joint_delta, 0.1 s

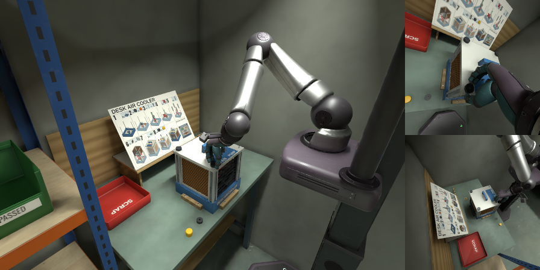R joints 11 59 67 129 77 -83 -36, 383 179 255, 0 0 -100, 89 -45 0, 35, tips 15 22 125, 23 71 125, 6 72 125, -10 40 66, -21 40 59. Torso joints 921. Base. Camera -19 760 735, 55 -70 -46, -78 -62 1

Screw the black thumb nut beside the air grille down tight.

R525493497531440541444499t500500500i500500500m500501500r500500500l499500499 B500500500
